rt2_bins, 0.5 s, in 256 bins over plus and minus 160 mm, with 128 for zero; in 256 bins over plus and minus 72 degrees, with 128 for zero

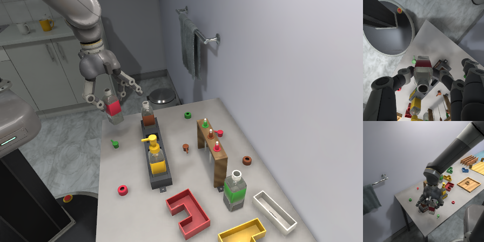R 160 387 163, 0 1 -100, 9 100 1, 35, tips 0 -31 175, 30 100 174, 0 27 178, -30 100 174. Base. Camera 770 63 578, -53 57 -63, 77 63 -7

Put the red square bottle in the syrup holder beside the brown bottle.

0 207 141 124 128 129 85 220 128 128 128 128 124 129 128 128 128 128 124 129 128 128 128
